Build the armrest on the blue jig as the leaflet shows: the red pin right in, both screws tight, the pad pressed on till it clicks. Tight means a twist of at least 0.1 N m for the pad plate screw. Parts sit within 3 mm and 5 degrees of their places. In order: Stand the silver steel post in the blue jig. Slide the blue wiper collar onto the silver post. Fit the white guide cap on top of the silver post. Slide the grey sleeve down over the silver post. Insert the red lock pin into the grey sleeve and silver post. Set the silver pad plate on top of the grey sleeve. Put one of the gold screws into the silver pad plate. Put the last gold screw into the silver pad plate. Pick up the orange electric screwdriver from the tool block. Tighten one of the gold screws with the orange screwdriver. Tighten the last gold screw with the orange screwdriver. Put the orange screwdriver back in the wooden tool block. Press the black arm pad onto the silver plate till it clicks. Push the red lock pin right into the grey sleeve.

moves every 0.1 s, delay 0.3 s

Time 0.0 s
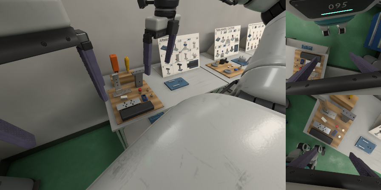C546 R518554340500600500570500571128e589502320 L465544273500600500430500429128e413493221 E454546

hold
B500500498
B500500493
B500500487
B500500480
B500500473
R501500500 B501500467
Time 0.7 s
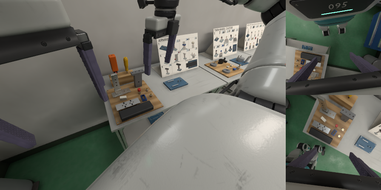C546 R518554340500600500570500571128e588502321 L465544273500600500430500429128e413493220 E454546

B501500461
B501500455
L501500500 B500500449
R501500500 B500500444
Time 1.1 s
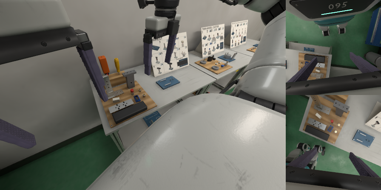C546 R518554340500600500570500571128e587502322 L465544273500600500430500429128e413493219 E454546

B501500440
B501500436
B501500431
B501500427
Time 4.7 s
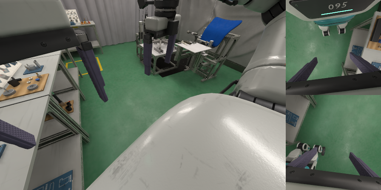C546 R518554340500600500570500571128e589502320 L465544272500600500430500429128e414493219 E454546

B562498464
B565498462
B566497461
B566497461
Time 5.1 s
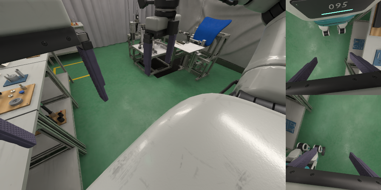C546 R518554340500600500570500571128e590502319 L465544273500600500430500429128e415493217 E454546

B564498462
B561498463
B557498466
R501500500 B551498470
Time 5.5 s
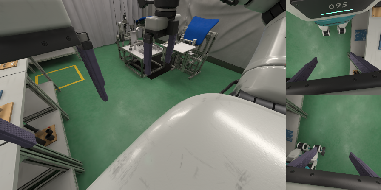C546 R518554340500600500570500571128e590502319 L465544273500600500430500429128e416493217 E454546

B543499475
B535500479
B526500484
B517500490
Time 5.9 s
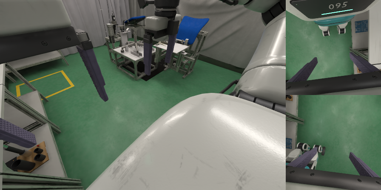C546 R518554340500600500570500571128e590502319 L465544273500600500430500429128e415493218 E454546

R500500500 L501500499
B501500503
B499500510
B500500517
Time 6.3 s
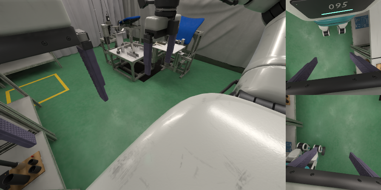C546 R518554340500600500570500571128e589502320 L465544273500600500430500429128e413493220 E454546

B501500524
R499500500 L499500500 B501500531
B500500538
B500500544
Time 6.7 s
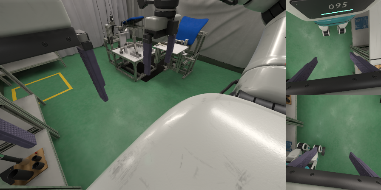C546 R518554340500600500570500571128e590502320 L465544273500600500430500429128e413493222 E454546

L500500499 B500500550
R499500500 B500500556
B500500561
B500500565
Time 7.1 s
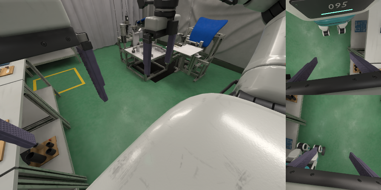C546 R518554340500600500570500571128e591502319 L465544273500600500430500429128e413493223 E454546

B500500570
B500500574
L499500500 B500500576
B500500578
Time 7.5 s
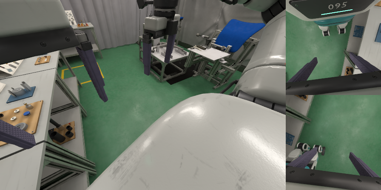C546 R518554340500600500570500571128e591502318 L465544272500600500430500429128e413493223 E454546

B500500580
B500500581
B500500582
B500500582
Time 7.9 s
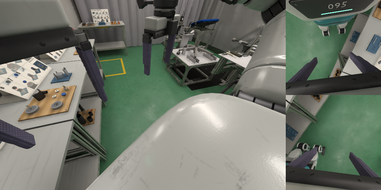C546 R518554340500600500570500571128e592502318 L465544272500600500430500429128e413493224 E454546

B500500580
B500500578
B500500576
B500500574
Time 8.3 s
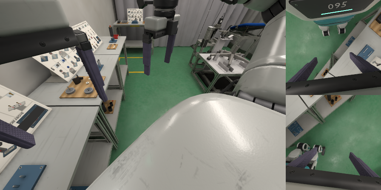C546 R518554340500600500570500571128e592502318 L465544272500600500430500429128e413493224 E454546

B500500570
B500500566
B500500561
B500500556
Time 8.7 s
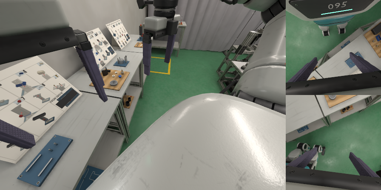C546 R518554340500600500570500571128e591502318 L465544272500600500430500429128e413493223 E454546

B500500550
B500500545
L501500500 B500500538
B500500531
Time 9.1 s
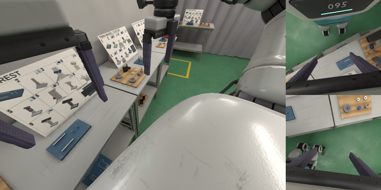C546 R518554340500600500570500571128e590502319 L465544272500600500430500429128e413493223 E454546

R501500500 B500500524
B500500518
R501500500 B500500511
hold
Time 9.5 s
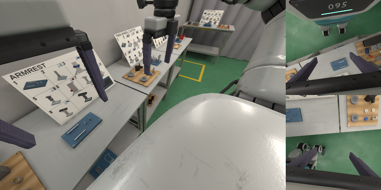C546 R518554340500600500570500571128e589502320 L465544272500600500430500429128e413493222 E454546

hold
hold
E510498
E531494
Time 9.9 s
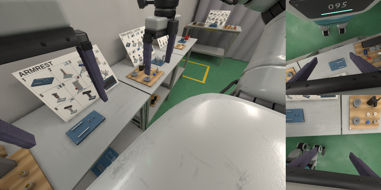C546 R518554340500600500570500571128e589502320 L465544272500600500430500429128e413493221 E454546

E562489
E593483
E620478
E639474
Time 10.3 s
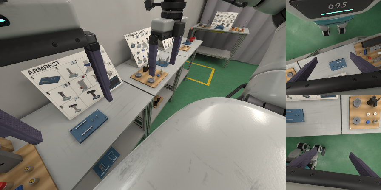C545 R526555338500600500575500566128e596502313 L469544275500600500425500434128e413493227 E459545

E649472
E648473
E636475
E615479
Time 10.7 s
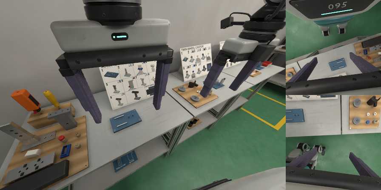C540 R580557309500600500598500519128e627505253 L498546283500600500402500481128e426496270 E489540

E586484
E552490
hold
hold
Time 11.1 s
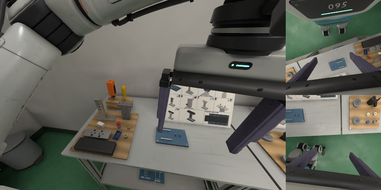C533 R613560251500600500592500462128e622508177 L531549274500600500408500538128e463499303 E522533

hold
hold
hold
hold
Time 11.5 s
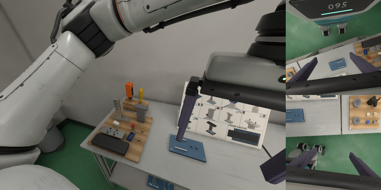C532 R616561236500600500587500450128e615508162 L537550270500600500413500550128e474499307 E530532

L492502510500495500460
L484505520500490500460
L476507531500485500460
L471509538500481500460
L468509541500479500460e456509515
L467509541500479501460e456509511
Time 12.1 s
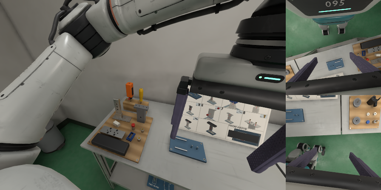C532 R616561236500600500587500450128e615508162 L534551274500600500410500543120e469500310 E530532

L467509541500479501460e458510508
L468510542500479500460e459512506
L467510542500479500467
L467510542501479501500
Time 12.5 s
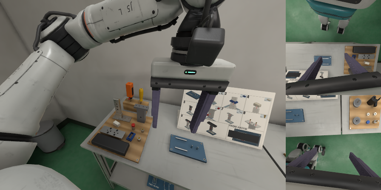C532 R616560236500600500587500450128e615508162 L520555292501600500401501514088e451505317 E530532

L468510541501479501500
L468510541500479501500
L467509542500479501500e471511496
L467509542501479500500e473510494
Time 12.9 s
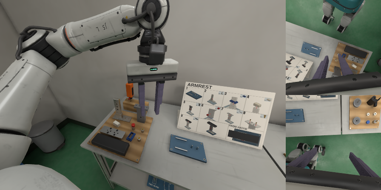C532 R616560236500600500587500450128e615508162 L506560310501600499402501481038e433511319 E530532

L468509542501479500500e477511495
L468510542501479501500e480510495
R500500501 L468510541501479501500
L468510541500479500500
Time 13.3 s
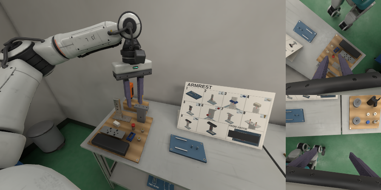C532 R616561236500600500587500450128e615508162 L491564329501600499413500450038e419517317 E530532

L467510542500479500500
L467510542501479501500
L469511540501479501500
L473513536501480501500
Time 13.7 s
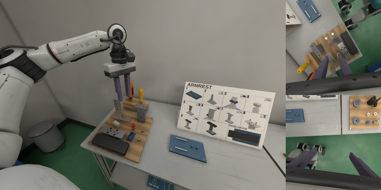C532 R616561236500600500587500450128e615508162 L477568348501600499434500425038e412522316 E530532

L482516525501483500500
L492518512501488500500
L498512504502494500500
hold
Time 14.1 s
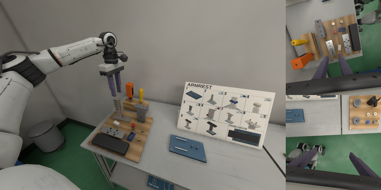C532 R616561236500600500587500450128e615508162 L463574365500600499461499408038e410525316 E530532

hold
L501499500500500500500
hold
L500501501
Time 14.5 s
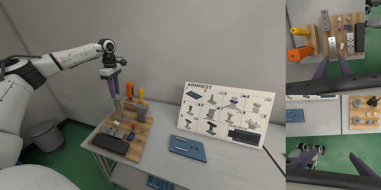C532 R616561236500600500587500450128e615508162 L461579368500600500472500404038e409527316 E530532

L500509502
L499518502e500501501
L499526501
L500529500500500500500
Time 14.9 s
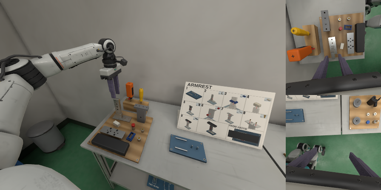C532 R616561236500600500587500450128e615508162 L461579369500600500472500404038e409527316 E530532

L500527500
L500520500
L500510500
hold
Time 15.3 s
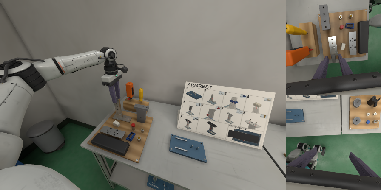C532 R616560236500600500587500450128e615508162 L461589369500600500472500404038e408529316 E530532

L500500500
L500500500500500500462
hold
hold
hold
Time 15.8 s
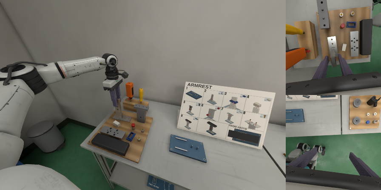C532 R616560236500600500587500450128e615508162 L461595369500600500472500404038e408531316 E530532

hold
hold
hold
hold
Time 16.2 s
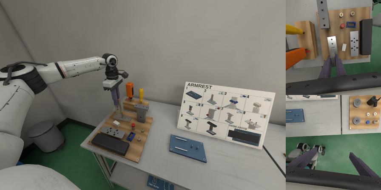C532 R616560236500600500587500450128e615508162 L461595369500600500472500404016e408531316 E530532

L500488500
L499475497
L497463486500501500500
L495459473
L507464465
L523474464500501499500
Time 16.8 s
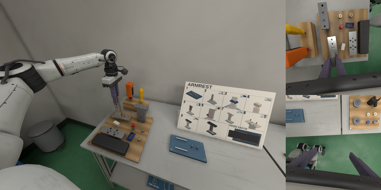C532 R616560236500600500587500450128e615508162 L460588368499600499472499404016e408530315 E530532

L537486469e511489504
L547495475e522488510
L551500479500501500500e529489513
L551502480e532490513
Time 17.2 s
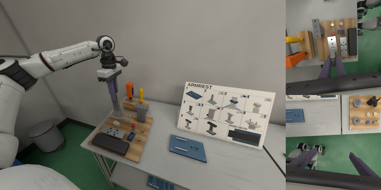C532 R616560236500600500587500450128e615508162 L466575353500600500471500404016e404527313 E530532

L550502480e534491512
L550501480e537492511
L550501480500501499500e539492509
L551501480e541492507
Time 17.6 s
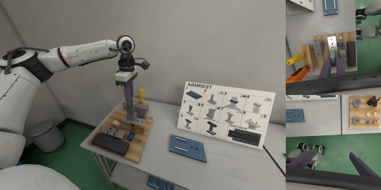C532 R616560236500600500587500450128e615508162 L487576344499600500470500405016e416522318 E530532

L550502480e543493505
L550502480e545494502
L550502480500501500500e546496499
L550501481e547498497
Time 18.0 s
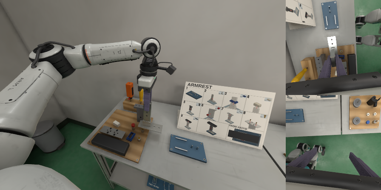C532 R616560236500600500587500450128e615508162 L510578335500600500469500405016e434518322 E530532

L550501481e546499494
L549502481e546499490
L548503481500501499500e545501487
L544505482e541503486
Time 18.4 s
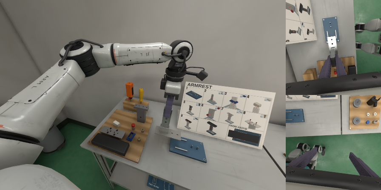C532 R616560236500600500587500450128e615508162 L532579326499600500468499405016e455517322 E530532

L529511488
L513515495
L503510500
L500502500
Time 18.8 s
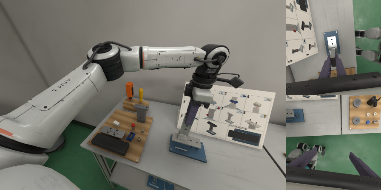C532 R616560236500600500587500450128e614508162 L552582317499600499468499405016e476518316 E530532

hold
hold
hold
L500498500
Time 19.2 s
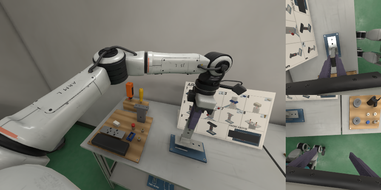C532 R616560236500600500587500450128e615508162 L554586317500600499468499405016e479520315 E530532

L500501501
L500505501501501499500
L500507501
L500507500
L500507500
L500507500
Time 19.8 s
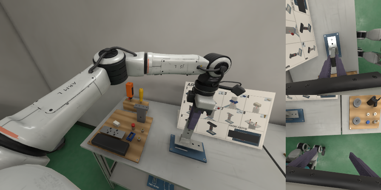C532 R616560236500600500587500450128e615508162 L554588317500600500467500406016e479521316 E530532

L500507500
L500507500
L500509501
L500509501
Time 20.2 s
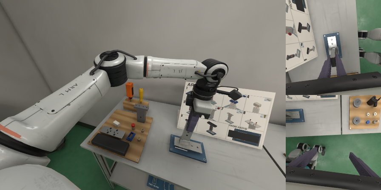C532 R616560236500600500587500450128e615508162 L554592317500600500467500406016e479522316 E530532

hold
hold
hold
L499500501
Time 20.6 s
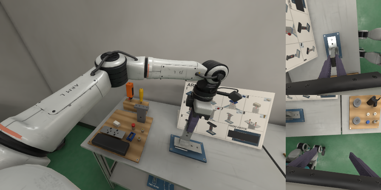C532 R616561236500600500587500450128e615508163 L555592318500600501467501406016e479523317 E530532

L500491501
L500483501
L500479500
L500486499
hold
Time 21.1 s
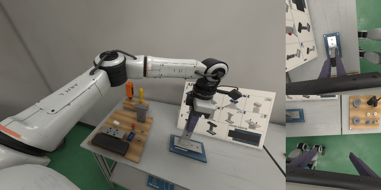C532 R616560236500600500587500450128e615508162 L554590317500600500467500406016e479522316 E530532

hold
hold
L500503499
L500508499499499500500
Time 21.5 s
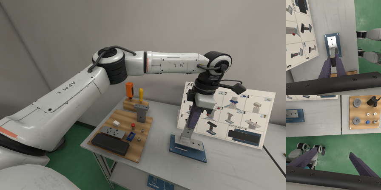C532 R616560236500600500587500450128e615508162 L554586317500600500467500406016e479520316 E530532

L499508500
L500506500
L500507499
L500508499
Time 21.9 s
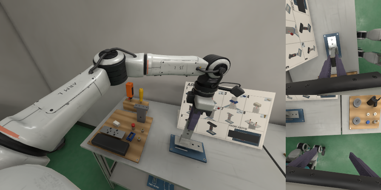C532 R616560236500600500587500450128e615508162 L554589317500600499468500405016e479521316 E530532

L500507500
L500506500
L500503500
hold
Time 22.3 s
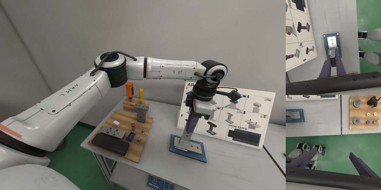C532 R616560236500600500587500450128e615508162 L554593317500600500468500405016e479523317 E530532

hold
L499502499500500500516
hold
hold
L500502500
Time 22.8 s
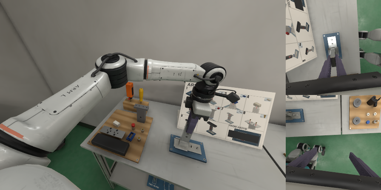C532 R616560236500600500587500450128e615508162 L554594317500600500468500405016e479524317 E530532

L500499500
L500488500
L500476500500499500512
L500464500500496500500
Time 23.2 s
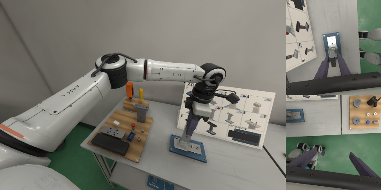C532 R616560236500600500587500450128e615508162 L554595317500600500468500405032e479524317 E530532

L497459501500491500500
L480478503500484500500
L461504507500479500500e461493513
L452517509499477500500
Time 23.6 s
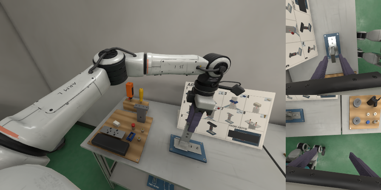C532 R616560236500600500587500450128e615508162 L554585317500600500470500404044e479520316 E530532

L452519509499477500500
L453519509500477501500
L452519508500477501500
L452519509499477500500
